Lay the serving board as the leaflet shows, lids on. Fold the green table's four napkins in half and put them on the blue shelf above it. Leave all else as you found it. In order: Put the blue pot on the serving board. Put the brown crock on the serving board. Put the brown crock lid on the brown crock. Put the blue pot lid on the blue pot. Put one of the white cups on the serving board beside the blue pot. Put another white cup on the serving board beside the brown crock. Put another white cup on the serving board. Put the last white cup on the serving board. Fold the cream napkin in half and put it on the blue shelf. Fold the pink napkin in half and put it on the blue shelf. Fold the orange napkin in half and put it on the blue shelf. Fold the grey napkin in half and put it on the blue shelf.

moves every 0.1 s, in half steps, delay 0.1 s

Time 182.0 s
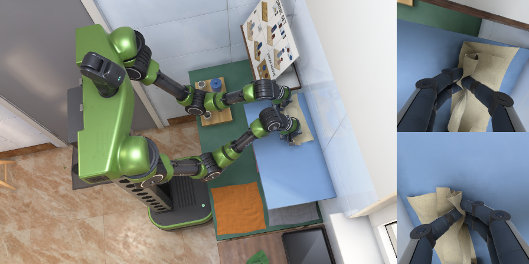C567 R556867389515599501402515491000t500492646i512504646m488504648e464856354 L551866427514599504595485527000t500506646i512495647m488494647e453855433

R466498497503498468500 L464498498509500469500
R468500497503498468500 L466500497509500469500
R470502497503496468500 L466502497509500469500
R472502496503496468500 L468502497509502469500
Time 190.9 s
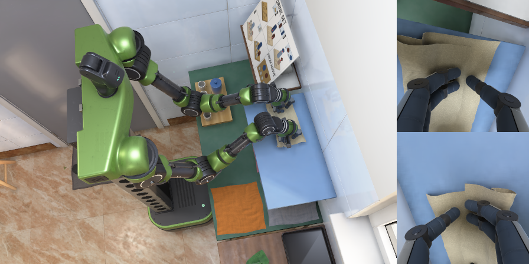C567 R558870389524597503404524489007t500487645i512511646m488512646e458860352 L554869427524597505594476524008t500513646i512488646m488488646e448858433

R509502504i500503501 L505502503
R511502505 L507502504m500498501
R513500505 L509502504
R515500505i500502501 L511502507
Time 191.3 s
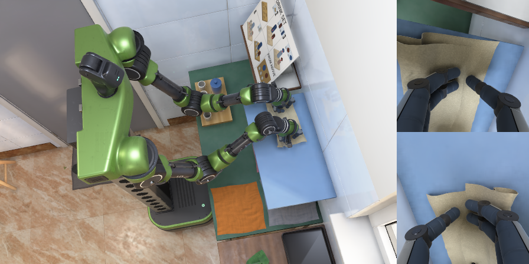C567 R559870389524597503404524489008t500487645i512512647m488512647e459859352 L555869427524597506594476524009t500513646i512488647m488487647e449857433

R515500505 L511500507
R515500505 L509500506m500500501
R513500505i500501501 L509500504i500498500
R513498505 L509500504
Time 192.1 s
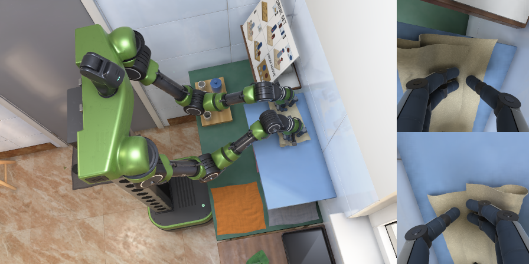C567 R564869391524597503404524489009t500487645i512513647m488513647e463857353 L558869429524597505594476524010t500513646i512486647m488487647e451856433

R500500500
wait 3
Ri500500499 L498500498
R497500497 L498502498502500500500i500500499
R495500495 L497502493
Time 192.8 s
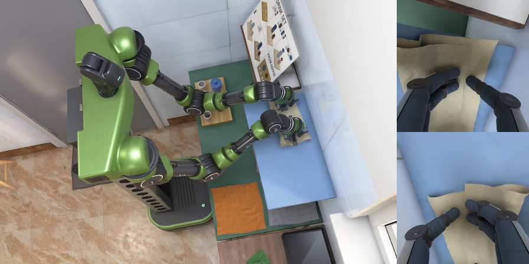C567 R564869391524597503404524489008t500487645i512512647m488512646e463857354 L559869429524597505594476524009t500513646i512487647m488487647e451856433

R494502490 L496504491
R492502488 L494504489
R491504486 L493504486i500500501m500500501
R491504484 L491502484m500499501
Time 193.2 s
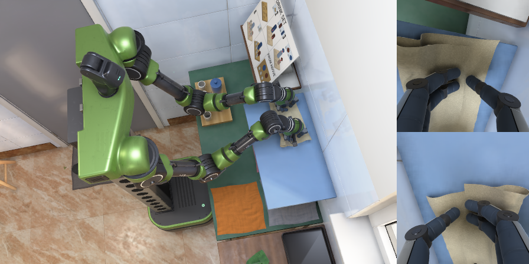C567 R564870390524597503404524489007t500487645i512512646m488512646e463858353 L558870428523597506594476524008t500513646i512488646m488489646e451856433

R491504484i500501501m500501501 L492502482
R492504482 L492504482m500497501
R490504481 L492504482i500497502
R490504479i500503502 L492506482m500496502
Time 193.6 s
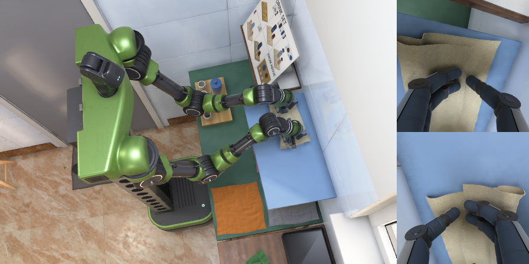C567 R563870388524597503404525489006t500487645i512510646m488510646e461858352 L558870426524597506594476524006t500513646i512490646m488490646e451856432

R490504479m500503502 L492504482i500496502
R490506481i500504502m500504502 L492506482i500495502m500495502
R490506481i500505502 L492506482i500494502
R491506484m500505502 L493506484m500494502
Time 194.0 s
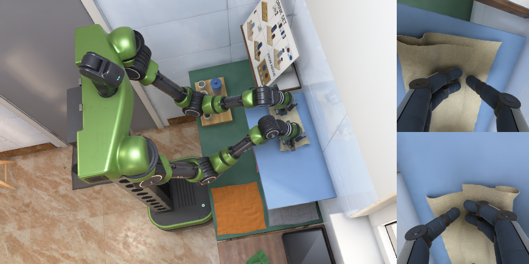C567 R562870385525597503404525489005t500487645i512510646m488510646e460859350 L557870423524597506594476524006t500513646i512491646m488490646e450856431

R493506486i500506502 L493504486i500493502
R494506490m500506502 Lm500493503
Ri500507502 Li500493502
Rm500507502 Li500493502m500493503
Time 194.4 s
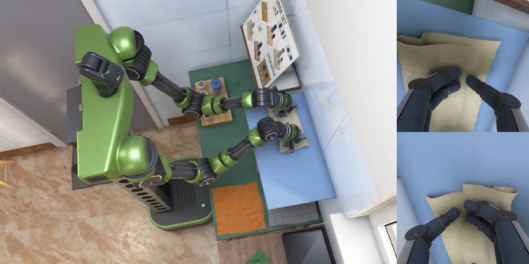C567 R561870383525597503404525489006t500487645i512510646m488510646e459860349 L556870421524597506594476524007t500513646i512490646m488490646e450856430

Ri500507503 Li500493502m500493503
Ri500507503 Lm500492503
Rm500507502
Ri500508503
hold
L498508500499500506500
L500508500496500518500m500492503
Ri500508503 L502510500492500529500i500494503m500491503
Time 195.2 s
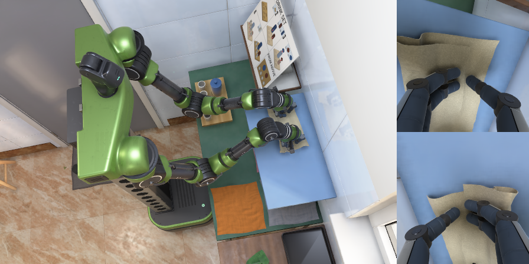C567 R561870383525597503404525489007t500487645i512511646m488512646e459860349 L556869421523597506594476524008t500513646i512488646m488489646e450856430

L504510501489500539500
Ri500509503 L504512501489500543500
Rm500506503 L504512501489500543500
L502512500492500535500
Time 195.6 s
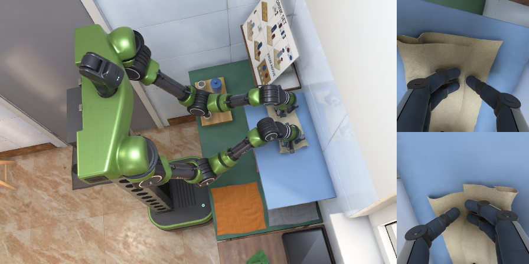C567 R561870383525597503404525489008t500487645i512511646m488512646e459860349 L556870421507600502597492525008t500513646i512488647m488488647e458851430

L500512500495500523500m500491502
L496512499
Li500496501m500495501
Rm500505502 Lm500498501
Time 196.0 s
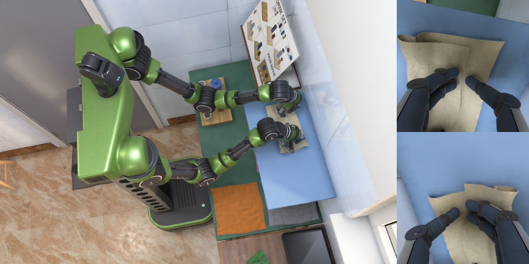C567 R561869383525597503404525489008t500487645i512512647m488512647e459860349 L557870421493600498597507525011t500512645i512486648m488483648e465845431

Li500497500m500500501
Lt500502501i500498500m500501500
Li500499500m500502500
Li500501500m500503499
L496510499t500502501m500504499
L496508499499500504500i500502500m500504499
Lt500503501i500503499m500504499
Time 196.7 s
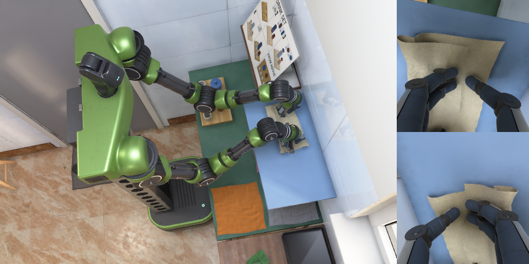C567 R560869383525597503404525489008t500487645i512512647m488512647e459860349 L557870421493600498597508525011t500512645i512484648m488484648e465845431

Lt500503502m500502499
Rm500505501 L496506501
hold
Lt500505502i500499500m500498500
L494508501t500506501
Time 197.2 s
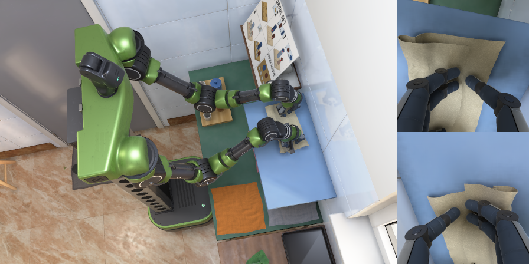C567 R561870383525597503404525489008t500487645i512512647m488512647e459860349 L557870421492600498596509525008t500513645i512487647m488488646e465845431

L492508500t500508501i500497500m500497500
L492506500t500509501
L492506500t500510501i500496500m500496500
L492506500500500500500t500510502
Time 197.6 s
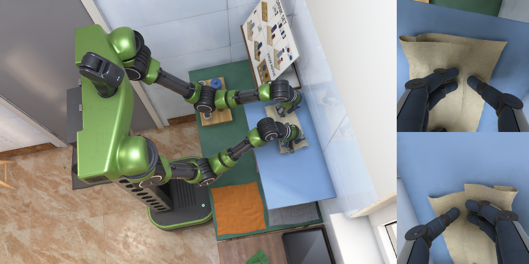C567 R560870383525597503404525489008t500487645i512512647m488513647e459860349 L556870421491600497596509525014t500516645i512485647m488485646e465845431

Ri500508502m500504502 L492506500t500511502i500496500m500496500
L492506500t500511502m500497500
L492506500t500512502i500496500m500496500
Rm500504502 L492506500502500500500t500511501
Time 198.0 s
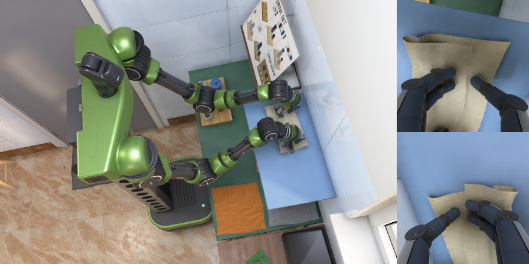C567 R560870383525597503404525489008t500487645i512512646m488513647e459860349 L555870421492600497597509525023t500521645i512481647m488481646e464846431

L492506500t500512501i500496500m500496500
L492506500
Ri500507503 L492506498500500500500t500510501i500496500m500496500
L492506498
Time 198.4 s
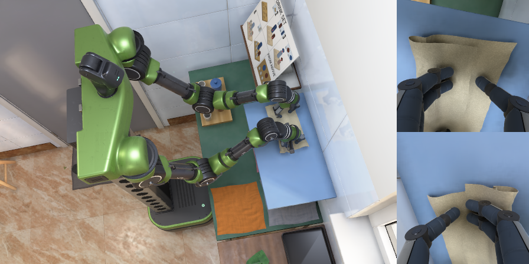C567 R560870383525597503404525489008t500487645i512513646m488512647e459860349 L554869421492600498597508525035t500529645i512477647m488477647e463847431

Rm500504501 L492506498500500500500t500508501i500496500m500496500
L492506500500500500500
Rm500503501 Lt500505501
Lt500504500i500502499m500501500
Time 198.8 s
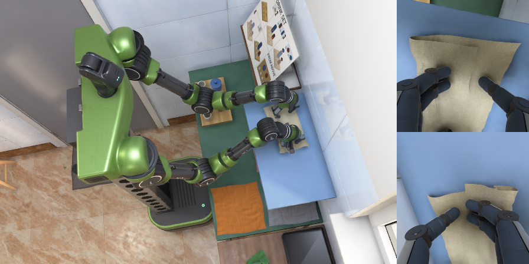C567 R560870383525597503404525489008t500487645i512513647m488513647e459860349 L553869421493600498597507525043t500533645i512473647m488473647e462848431

Ri500506503 Lt500495499i500506499m500505499
Lt500488498i500509498m500509498
Lt500483496i500512497m500512497
L496504499t500487497
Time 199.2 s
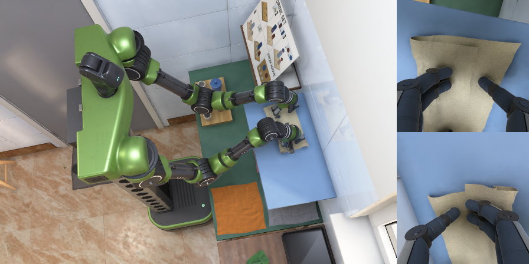C567 R560870383525597503404525489008t500487645i512512647m488513647e459860349 L553870421494600498597507525036t500530645i512477646m488477646e461848431

Lt500494499i500505499m500505499
Lt500500501i500501501m500501501
Lt500503502
Ri500506502 L498500500t500504502i500499502m500498502
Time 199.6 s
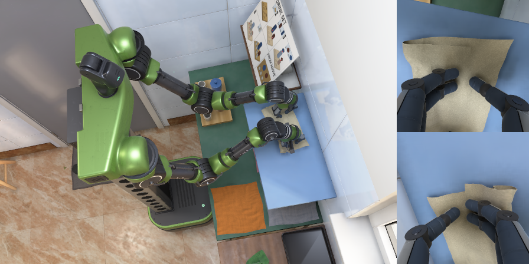C567 R560869383524597503404525489008t500487645i512512647m488513647e459860349 L552870421493600498597507525016t500519642i512486644m488485644e461848431

Rm500502501 L498504500i500499501
L498506500500500498500i500499501
L498504500t500505502i500496501m500496501
L496502499i500494501m500494501
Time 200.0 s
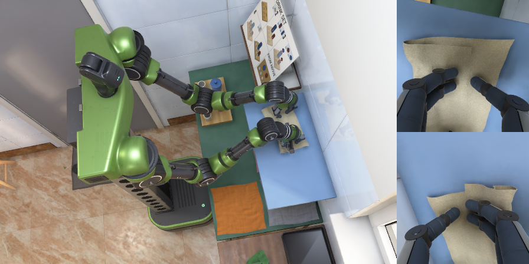C567 R560870383525597503404525489008t500487645i512512647m488512647e459860349 L552870421493600498597507525019t500520643i512484646m488483646e461848431

L494502499t500513502i500485501m500486501
L492502498t500506501i500493500m500494500
L492504500t500514501i500488500m500489500
L492504500500500500500t500508502i500497500m500497500
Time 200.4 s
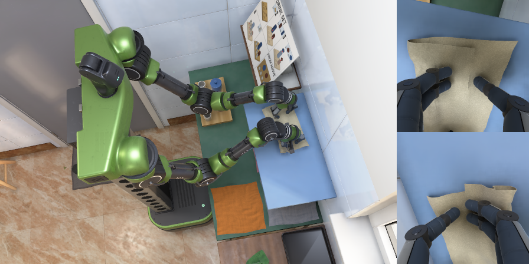C567 R560870383525597503404525489008t500487645i512512647m488512647e459860349 L552870420494600498597506525035t500526645i512474647m488474647e461849430

L492504500t500515501i500491500m500491500
L492504500t500511501i500496500m500496500
L492506500500500500500t500515500i500493500m500493500
L492506500i500496500m500496500
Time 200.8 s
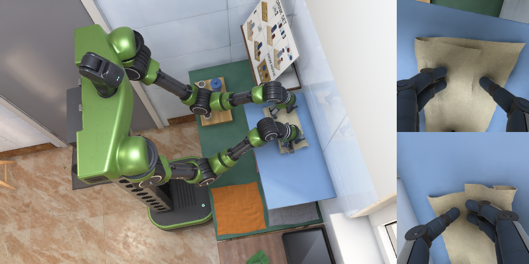C567 R560870383525597503404525489008t500487645i512512647m488512647e459860349 L551870420495600498597505525052t500536645i512467647m488467647e460850430

L492506498t500512500i500494500m500494500
Lt500510500i500495500m500495500
L494504499t500507500
L494504501502498500500t500504500
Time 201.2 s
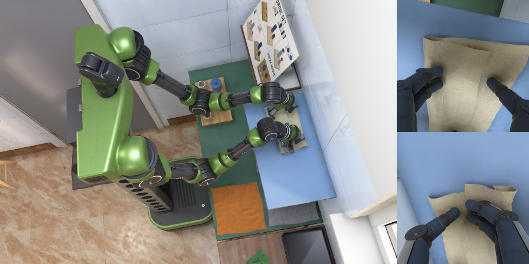C567 R560870383525597503404525489008t500487645i512512647m488512647e459860349 L550870420496600498597505525069t500547645i512461647m488461647e459850430

Lt500496500i500504499m500504499
Lt500485500i500511499m500511499
L498504502500500502500t500475497i500517497m500517497
Lt500475496i500517497m500517497
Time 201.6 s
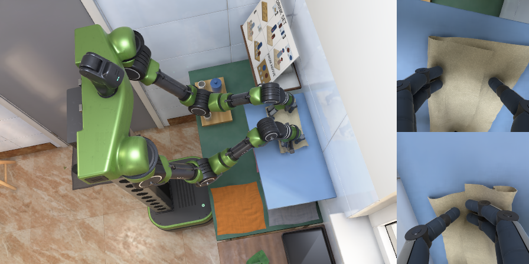C567 R560870383524597503404525489008t500487645i512512647m488512647e459860349 L549870420496600499597504525066t500546645i512463646m488464646e458851430

Lt500484497i500513498m500513498
Lt500494500i500508500m500508500
Lt500500501i500504501m500504501
Rm500502501 Lt500502502
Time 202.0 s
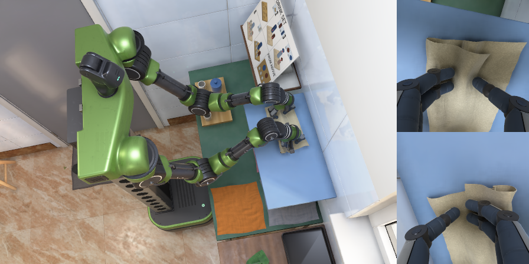C567 R560870383524597503404525489008t500487645i512512647m488512647e459860349 L549870420495600499597505525025t500523642i512480644m488480644e458851430

R498506500t500498500i500507502m500503501 Li500500501m500500501
R498502500499500504500m500504501 L498496500t500503501i500497501m500497501
R500494500499500506500t500496500i500510502m500507501 L500490502t500506502i500492502m500492502
R502488500498500510500i500511502m500507501 L500484502500500498500t500507502i500489502m500489502
R504482501497498512500t500497500i500512502m500508501 L503478505i500492501m500492501
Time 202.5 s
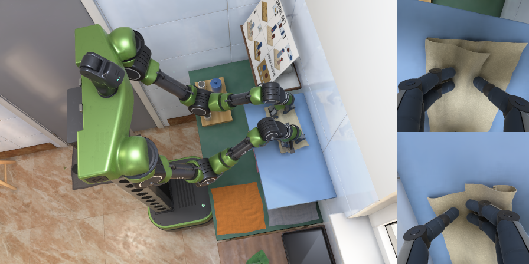C567 R560869383523597503403523489012t500485645i512514647m488514647e460860350 L549870420495600499597505525029t500525644i512479646m488479646e458851430

R507482504497496514500t500496500i500511501m500506500 L506476511501500496500
R513486505497494514500t500496500i500505500m500503499 L510478519501502496500t500499500i500499500m500499500
R517490508497492516500t500495500i500499498m500502499 L515484526t500499500
R519494508498490516500t500495500m500502499 L520490529501504496500i500501500m500501500
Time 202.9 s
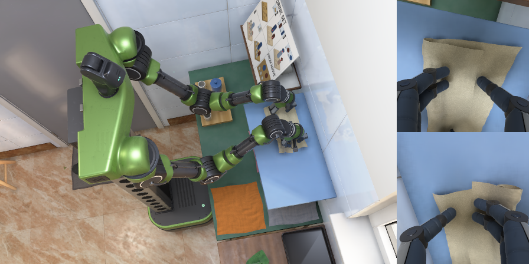C567 R562867383517599502402517487026t500480645i512526648m488521647e465857351 L550867421497600499597504525042t500530645i512471647m488472647e459850431

R521494509498490516500t500495500i500499499m500503500 L524494532501504496500t500499500
R521494509498490516500t500496500i500502500m500504500 L524494532501504496500
R519496508498492516500t500496500i500504500m500504500 L522498529t500496499i500503499m500503499
R517500508497494514500t500496500i500504500m500504500 L519500525501502496500t500499500i500501500m500501500
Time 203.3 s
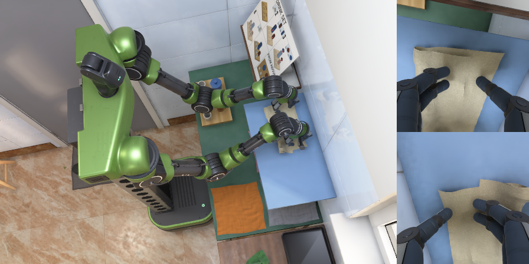C567 R565867384508600501402508482032t500475646i512524647m488524647e471852353 L554866426498600500597502523040t500529645i512472647m488472647e461849433

R515504507497496512500t500496500i500504500m500504500 L515506518t500496499i500504499m500504499
R511508507498498510500 L510508512500502498500t500501500i500499500m500499500
R507506504 Lt500500501i500500501m500500501
Lt500501501i500499501m500499501
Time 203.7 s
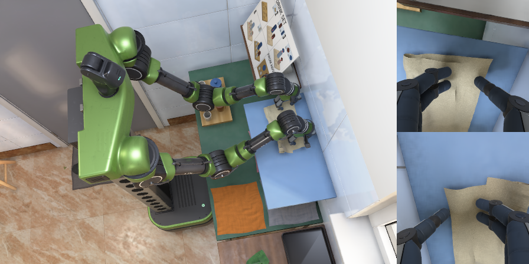C567 R568867386501600500402501479041t500470646i512528647m488528647e476848354 L557866429500600500598500522034t500526645i512475646m488475646e462848434

hold
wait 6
Rt500501500i500499500m500499500 Li500501500
R496500501500502500500m500499500 L500500500t500499500m500501500
R494500501500506500500t500504499i500496499m500497499 L504502499
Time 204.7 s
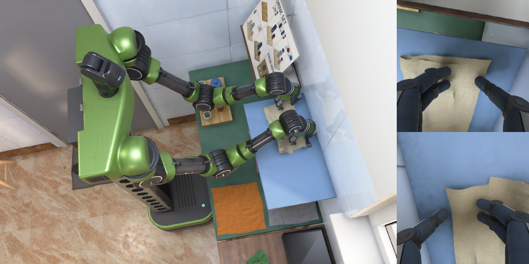C567 R568868386499600500402499479041t500470646i512529647m488529647e477848354 L558867430500600500598500522036t500527646i512474647m488474647e462848434

R492500500500508500500t500503500i500497500m500497500 L509504498500500502500t500498499i500502499m500502499
R492500500500512500500t500507498i500495499m500495499 L511506496t500499500i500501500
R492500500500512502500t500502500i500498500m500498500 L511508496m500501500
R492504500500512502500t500505499i500496499m500496499 L509510498
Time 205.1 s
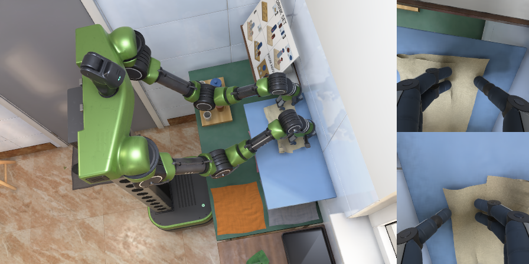C567 R567868386499600500401499483032t500475645i512525646m488525646e477848355 L559868429499600500598501522033t500526645i512475647m488476646e463847434

R494506501t500498501i500501501m500501501 L505512497
R494508501500506500500t500504499i500496499m500497499 L502510498
R496510501t500498501i500501501m500501501 L498508498
hold
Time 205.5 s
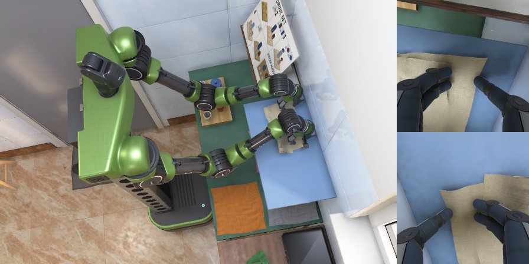C567 R567869386498600500401498488029t500477644i512523646m488523646e476848355 L560870429499600500598501522033t500526646i512475647m488475647e464846434

R496504499
Ri500501500
hold
Rt500499500
hold
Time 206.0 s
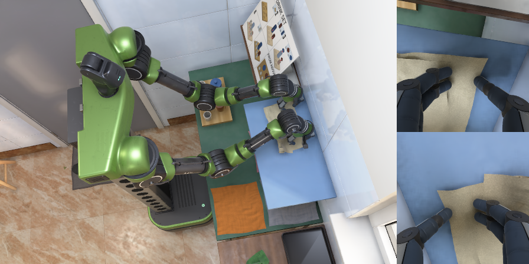C567 R567870386499600500401499488032t500475645i512524647m488525647e476848355 L560870429499600500598501522033t500526646i512476647m488476647e464846434

hold
R498502500 L498504500
R498504500 Li500500499
R498506500 L498506500
hold
R498506500t500499501
Li500500501m500499500
L498506500500500502500
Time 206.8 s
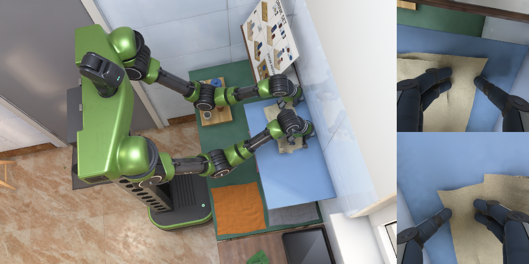C567 R567870386499600500401499488032t500475645i512524647m488525647e476849355 L560870429499600500598501522033t500526646i512476646m488476647e464846434

R498508500t500498501 L498508500
hold
Rt500500501i500499500m500499500
Rt500505499i500496499m500495499 L498506500t500494498i500505499m500504499
R498506500t500511497i500492498m500492498 Lt500488496i500509498m500509498
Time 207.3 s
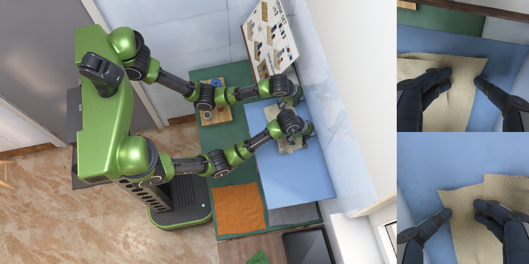C567 R567870386500600500401500488032t500475646i512524647m488524647e476849355 L560870429499600500598501522033t500526645i512476647m488476646e464846434

Rt500513495i500490497m500490497 Lt500483494i500512496m500512496
R498506500t500512496i500491497m500491497 Lt500484494i500513496m500513496
R498504500t500508497i500493498m500493498 L498504502t500488496i500511497m500511497
Rt500502500i500497500m500497500 Lt500496500i500505500m500505500
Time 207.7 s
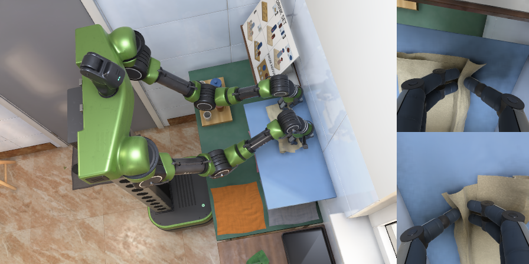C567 R567871386499600500401499488008t500489641i512514643m488514643e476849355 L560871429498600500598502522003t500508639i512488643m488488642e464846434

R496502499t500498503i500500502m500500502 L498502500t500502503i500500502m500500502
R496504499t500496503i500502502m500502502 L498504500t500505504i500498503m500498503
Rt500496503m500503502 L498506500i500497502m500497502
Lt500504502i500497502m500496502
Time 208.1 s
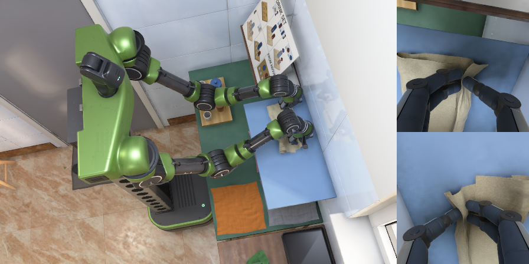C567 R566871386499600500401499488006t500489642i512513644m488513644e476849355 L560871429498600500598502522000t500509642i512491643m488491644e464846434

R500508500t500496502i500502502 Lt500504502i500496502m500496502
hold
Rt500495502i500503501m500503501 Lt500505502i500495502m500495502
Rt500494502i500504501m500504501 Lt500508503i500493503m500493503
Rt500493502i500505501m500505501 Lt500510503i500491503m500492503
